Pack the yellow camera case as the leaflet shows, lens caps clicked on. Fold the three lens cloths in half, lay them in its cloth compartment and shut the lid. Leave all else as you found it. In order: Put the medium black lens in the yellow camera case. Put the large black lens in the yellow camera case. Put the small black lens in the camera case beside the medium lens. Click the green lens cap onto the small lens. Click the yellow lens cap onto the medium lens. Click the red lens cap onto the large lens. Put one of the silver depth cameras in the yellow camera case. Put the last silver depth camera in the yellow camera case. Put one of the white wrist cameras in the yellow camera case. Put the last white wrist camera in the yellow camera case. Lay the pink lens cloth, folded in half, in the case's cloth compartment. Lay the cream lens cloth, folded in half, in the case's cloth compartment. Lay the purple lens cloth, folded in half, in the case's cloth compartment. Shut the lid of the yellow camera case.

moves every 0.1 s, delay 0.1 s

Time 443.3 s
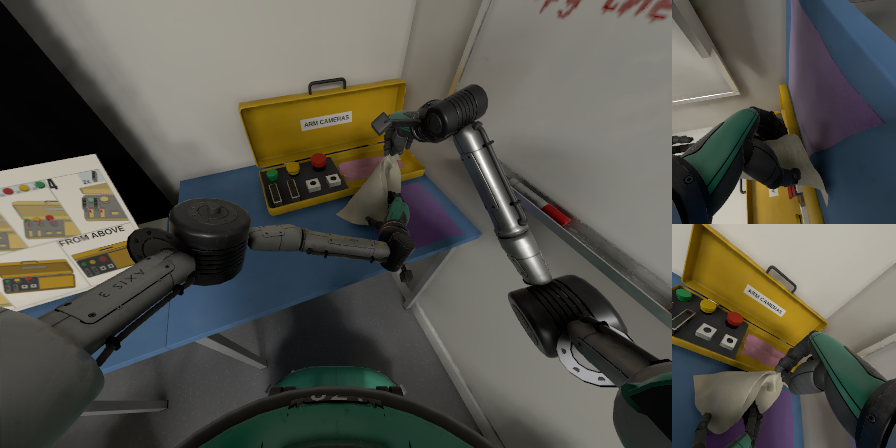C552 R533580366496597522482478596000t509550620i520552626m504562626r488550622l473552609e581582273 L531623357456553573418511443061t515491624i521415625m504415625r487414622l472413609e457563292 E500546

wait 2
Lt500498500i500502500r500501500
Lt500494500i500506500m500505500r500505500l501505500
hold
Lt500495500i500506500r500505500l500504500
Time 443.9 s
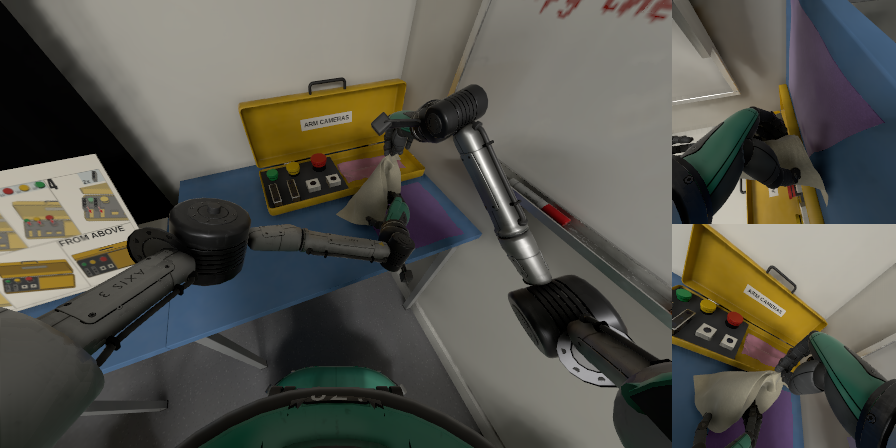C552 R533580366496597522482478596000t509550620i520552626m504562626r488550622l473552609e581582273 L531623357456553573418511443058t515490624i521417625m504416625r487415622l472414609e457563292 E500546

Lt500496500i500505500m500505500r500505500l500504500
Lt500496500i500505500m500505500r500505500l500504500
Li500505500m500505500r500505500
Lt500496500i500504500m500505500r500505500l500504500
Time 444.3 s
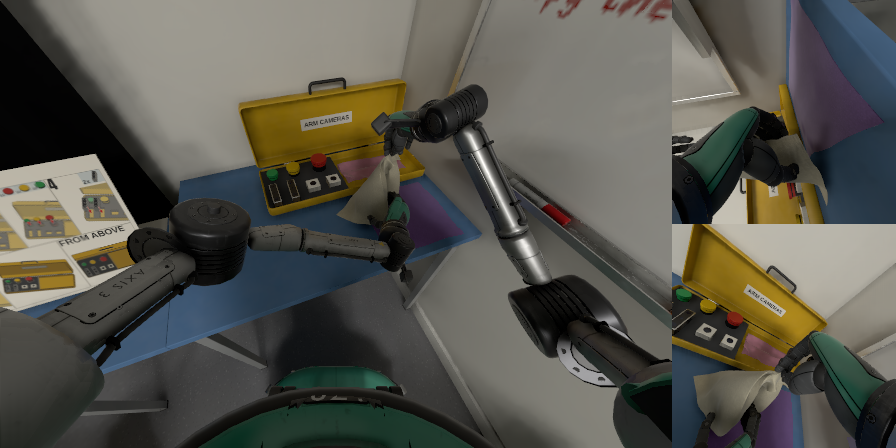C552 R533580366496597522482478596000t509550620i520552626m504562626r488550622l473552609e581582273 L531623357456553573418511443045t515484624i521424625m504423625r487422622l473420609e457563292 E500546

Li500504500m500505500r500505500l500504500
Lt500496500i500504500m500505500r500505500l500504500
Lt500496500i500504500m500505500r500505500l500504500
Lt500496500i500504500m500505500r500505500l500504500
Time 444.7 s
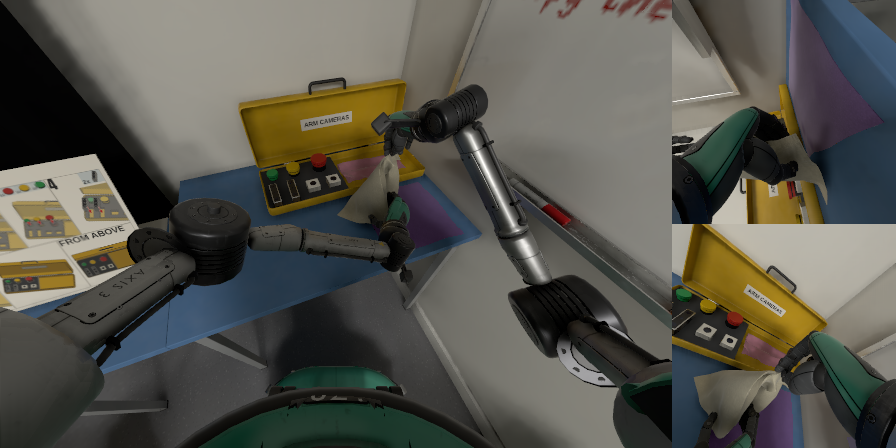C552 R533580366496597522482478596000t509550620i520552626m504562626r488550622l473552609e581582273 L531623357456553573418511443036t515480624i521429625m504429625r487428622l473425609e457563292 E500546

Lt500496500i500504500m500505500r500505500l500504500
Lt500496500i500504500m500505500r500505500l500504500
Lt500496500i500504500m500505500r500505500l500505500
Lt500496500i500504500m500505500r500505500l500505500
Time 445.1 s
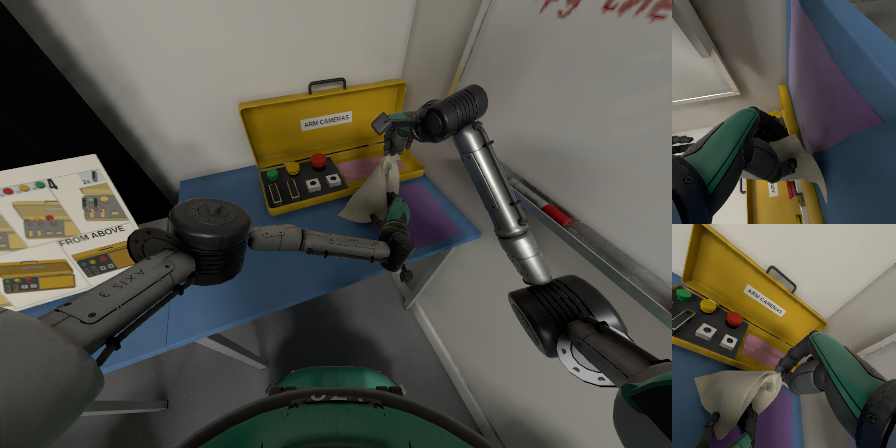C552 R533580366496597522482478596000t509550620i520552626m504562626r488550622l473552609e581582273 L531623357456553573418511443026t515475624i521434625m504435625r487434622l473430609e457563292 E500546

Lt500496500i500504500m500505500r500505500l500505500
Lt500496500i500504500m500505500r500505500l500506500
Lt500496500i500504500m500505500r500505500l500506500
Lt500496500i500504500m500505500r500505500l500506500
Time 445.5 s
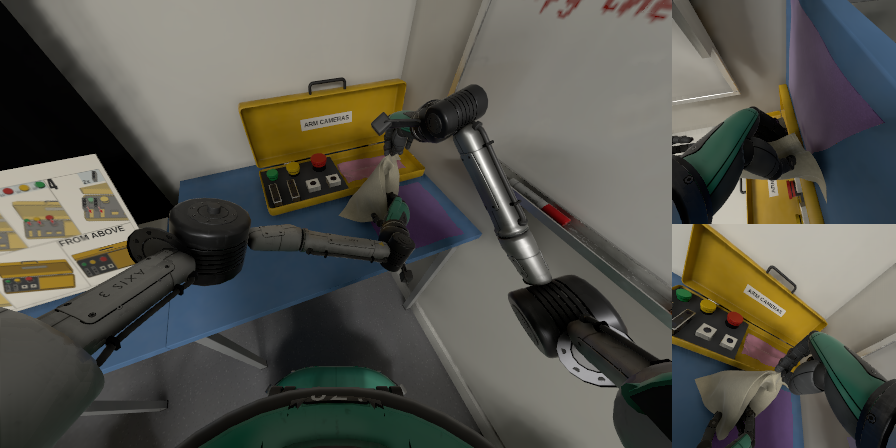C552 R533580366496597522482478596000t509550620i520552626m504562626r488550622l473552609e581582273 L531623357456553573418511443016t515471624i521439625m504441625r487440622l472436609e457563292 E500546

Lt500496500i500504500m500505500r500505500l500506500
Lt500495500i500504500m500505500r500506500l500506500
Lt500495500i500505500m500505500r500506500l500506500
Lt500495500i500505500m500505500r500506500l500506500
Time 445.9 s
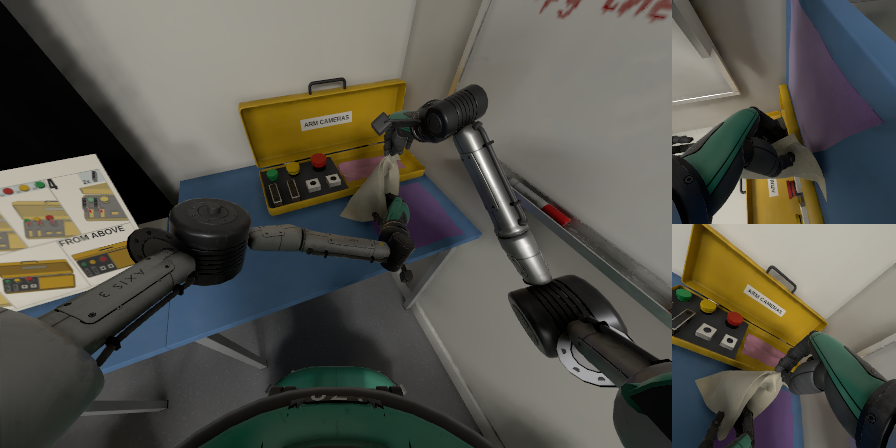C552 R533580366496597522482478596000t509550620i520552626m504562626r488550622l473552609e581582273 L531623357456553573418511443006t515466624i521443625m504447625r487447622l472444610e457563292 E500546

Lt500495500i500505500m500505500l500506500
Lt500495500i500505500
Lt500493500i500506499
Li500505499
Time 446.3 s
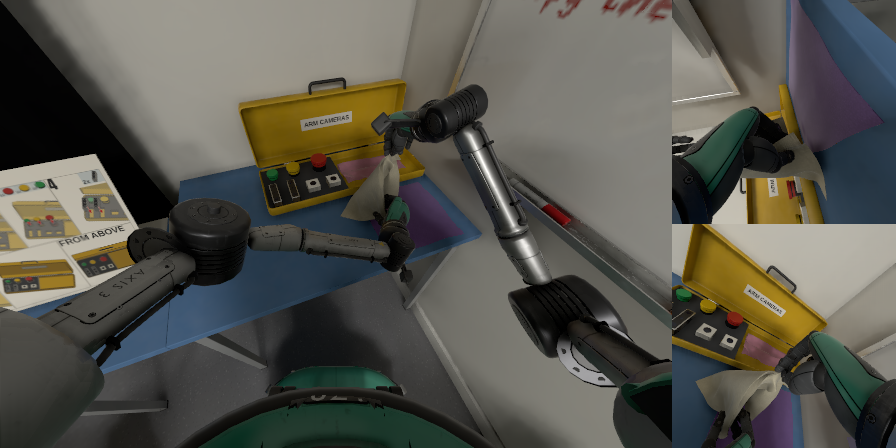C552 R533580366496597522482478596000t509550620i520552626m504562626r488550622l473552609e581582273 L531623357456553573418511443000t515464625i521448626m503451626r487452622l472450610e457563292 E500546

Lt501487496i499507498m501505498
Lt502479492i498511496m501507496
Lt503473488i498514494m501509495
Lt503473489
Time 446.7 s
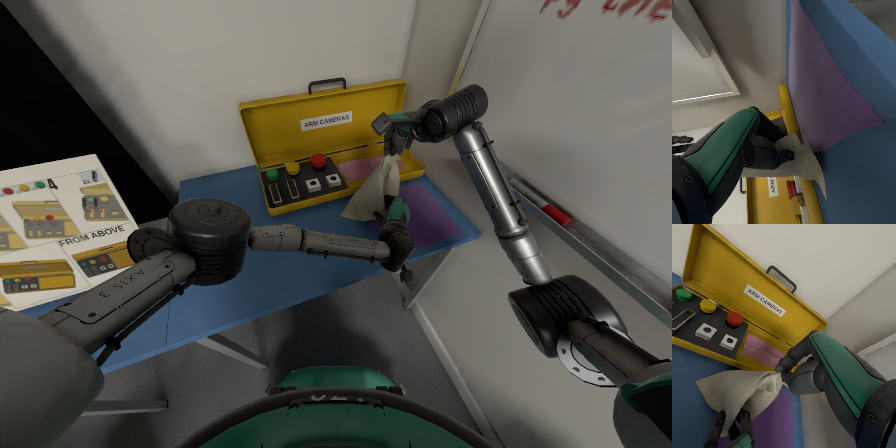C552 R533580366496597522482478596000t509550620i520552626m504562626r488550622l473552609e581582273 L531623357456553573418511443000t515463626i521450626m504452627r487453622l472451610e457563292 E500546

hold
Lm502507496
hold
hold
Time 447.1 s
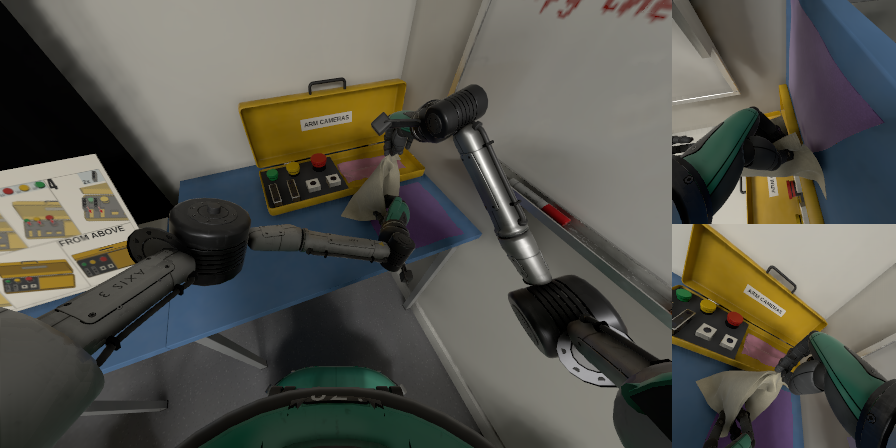C552 R533580366496597522482478596000t509550620i520552626m504562626r488550622l473552609e581582273 L531623357456553573418511443000t514462625i521449626m503452626r487453622l472451610e457563292 E500546

hold
hold
L495496497497501499500e488502501
L490492495494502497500e476504501
L487490495493503496500
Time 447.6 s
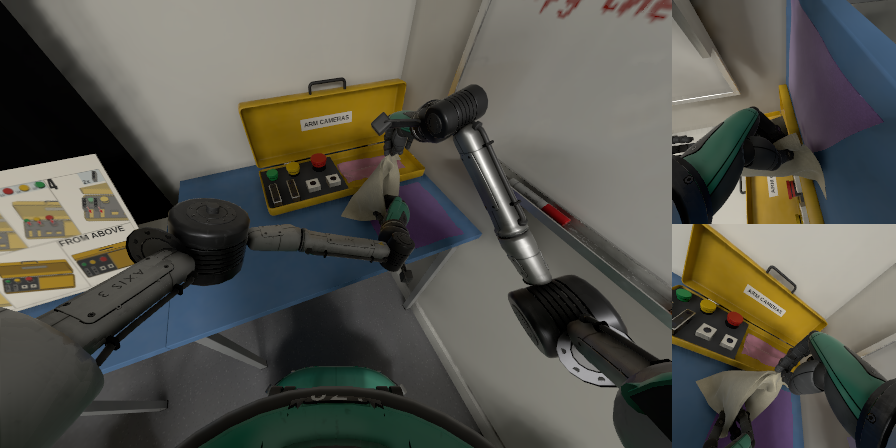C552 R532580366496597522482478596000t509550620i520552626m504562626r488550622l473552609e581582273 L530622356458555572418510444000t514462625i521449626m504452626r487453622l472451610e452564293 E500546

L487489495494503496500
L487489495494503496500
L488490494493503496500
L488489495493503496500
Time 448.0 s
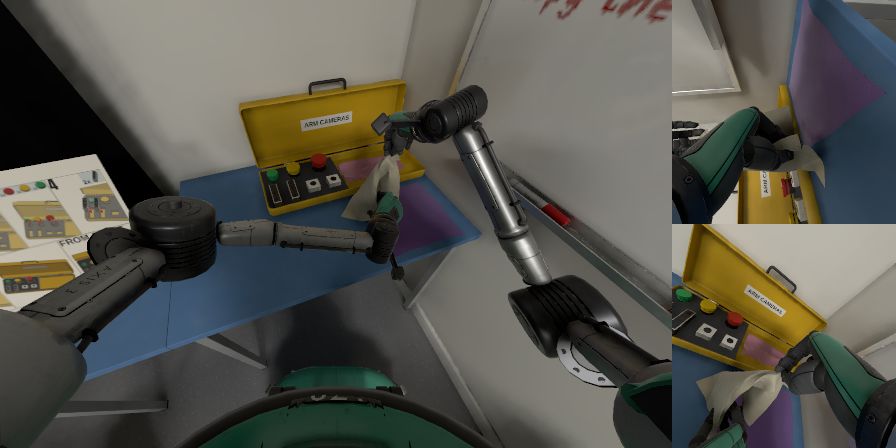C552 R533580366496597522482478596000t509550620i520552626m504562626r488550622l473552609e581582273 L525618354464563569416510446000t514462625i521449626m504452626r487453622l472451610e444562294 E500546

L489489496494503496500
L493493497
L497498499498501499500
hold
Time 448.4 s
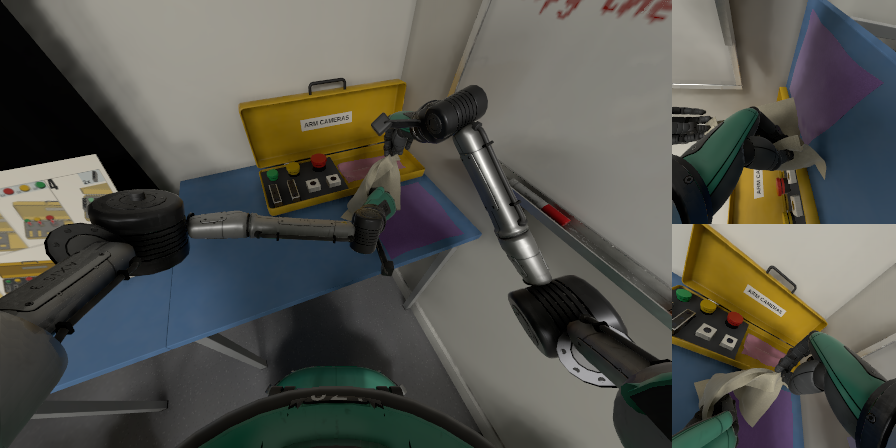C552 R533580366496597522482478596000t509550620i520552626m504562626r488550622l473552609e581582273 L522615352470570565415511449000t514462625i521449626m504452626r487453622l472451610e435560294 E500546

L500500500
hold
hold
hold
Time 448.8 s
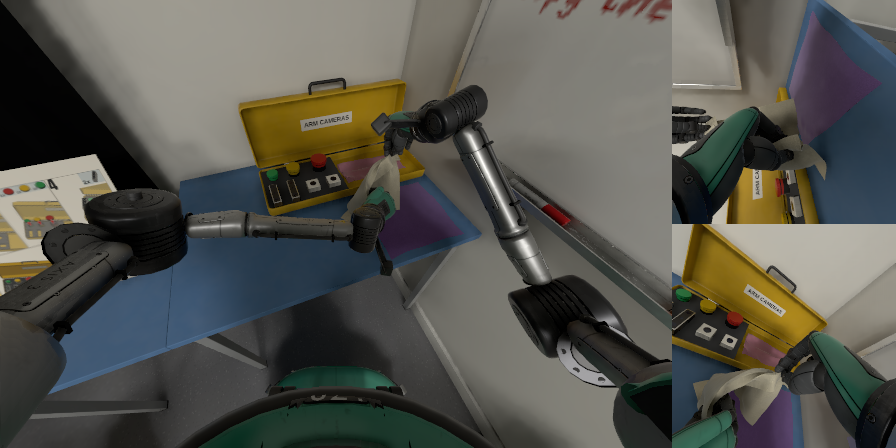C552 R533580366496597522482478596000t509550620i520552626m504562626r488550622l473552609e581582273 L521615352470571564415511449000t514462625i521449626m504452626r487453622l472451610e435559294 E500546

hold
hold
hold
hold
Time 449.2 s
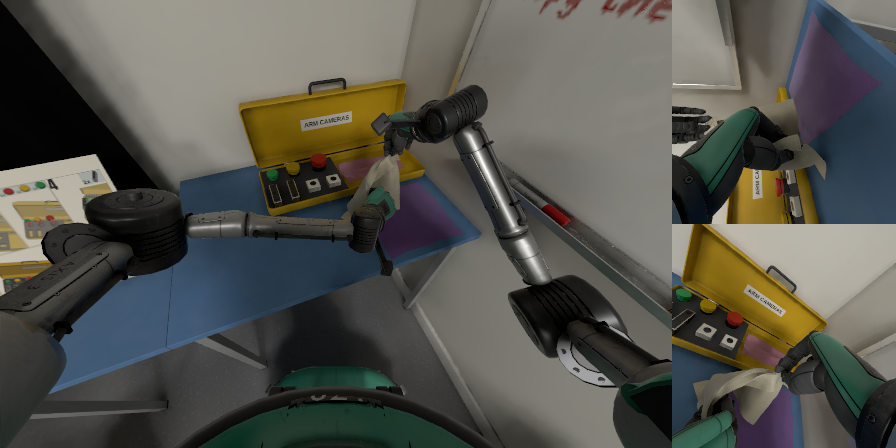C552 R533580366496597522482478596000t509550620i520552626m504562626r488550622l473552609e581582273 L521615352470571564415511449000t514462625i521449626m504452626r487453622l472451610e435560294 E500546

hold
hold
hold
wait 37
R499498498 L490491497497502499500
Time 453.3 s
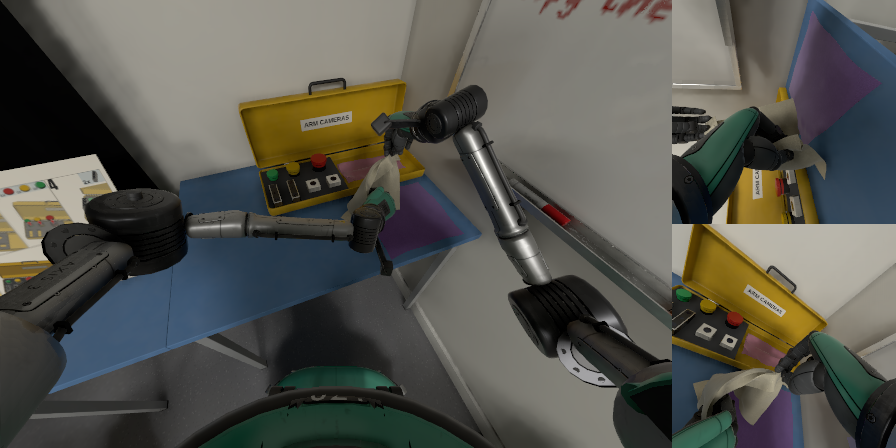C552 R533580366496597522482478596000t509550620i520552626m504562626r488550622l473552609e581582273 L521615352470571564415511449000t514462625i521449626m504452626r487453622l472451610e435560294 E500546

R497496497501500500500 L481483493495505498500
R495494496 L476478492494507497500
R495495496501500500500 L476478491493507496500e463479496
R496495497502500500500 L476477492492507496500
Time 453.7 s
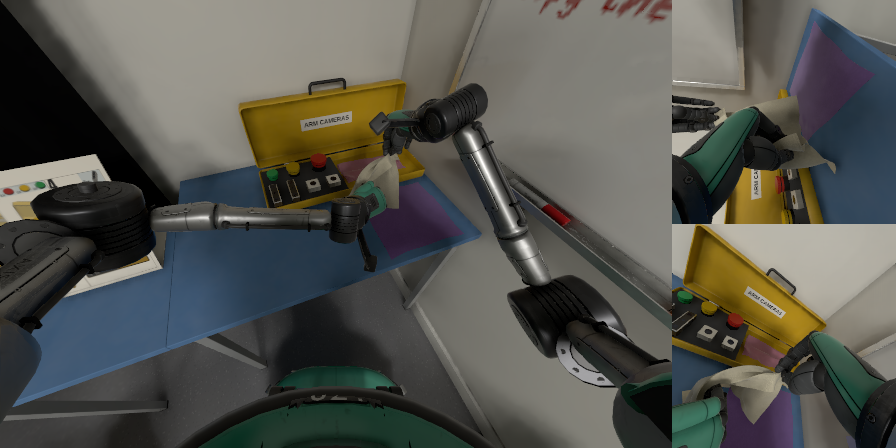C552 R531578365496597523482477595000t509550620i520552626m504562626r488550622l473552609e581582273 L514608349477576561411510455000t514462625i521449626m504452626r487453622l472451610e425556293 E500546

R497496497 L477478491492507497500
R496496496501500501500 L478479491492507497500
R495496494501500501500 L478479491492507497500
R493497492502500500500 L477480490492506498500
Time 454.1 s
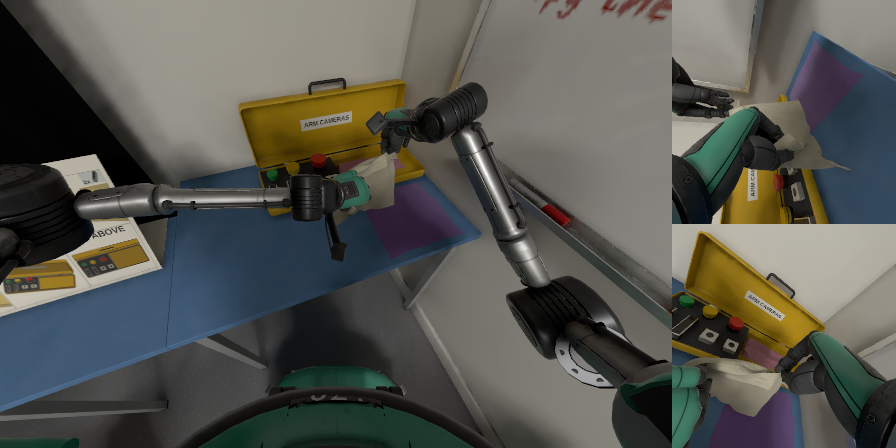C552 R530577364495597525482475595000t509550620i520552626m504562626r488550622l473552609e580583273 L505600345487583555408510463000t514462625i521449626m504452626r487453622l472451610e410547290 E500546

R492498491 L478480489492506499500
R491499489501500500500 L479481488492506499500l501501499e477476487
R491500488501500500500 L479482488492506499500
R491500488502500500500 L479482488492506499500
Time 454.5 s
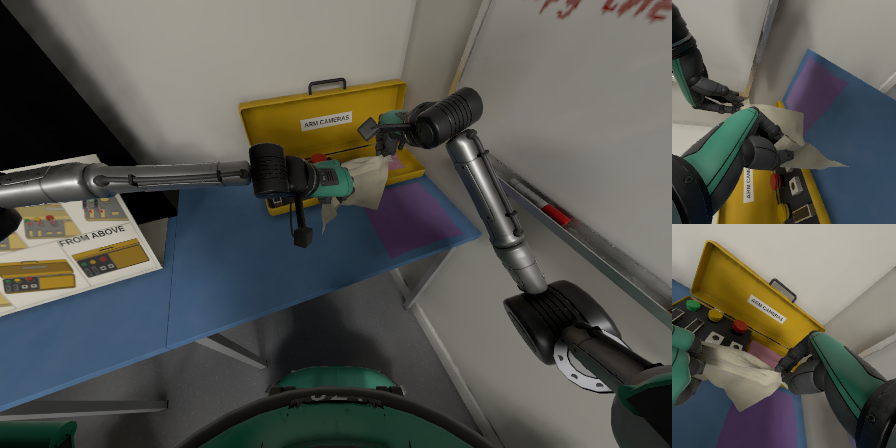C552 R526576360495596527482472594000t509550620i520552626m504562626r488550622l473552609e580584272 L497591340494588547405509471000t514462625i521449626m504451626r487453622l473450610e400537285 E500546

R490499488502500500500 L480482488492507499500
R490500487502500501500 L480483487492507499500
R490501486 L480485486492506500500
R490501485502500500500 L482487485493505500500
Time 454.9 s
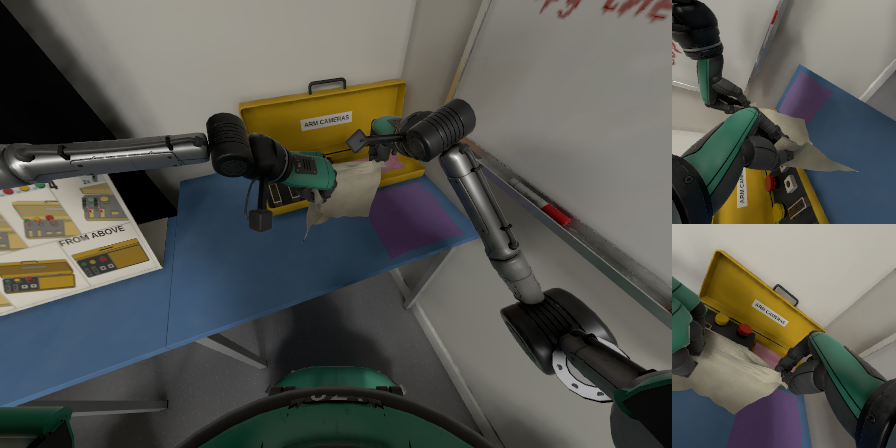C552 R521576354494595530482469593000t509550620i520552626m504562626r488550622l473552609e579586270 L489584334499593537402507480000t514462625i521450626m504451626r487453622l474449610e392530278 E500546

R489502484502501500500 L482490485494505501500
R489503482502501500500 L483493484495504502500
R490504481502500500500 L483494483495504502500
R490504481502500500500 L483495483494504502500
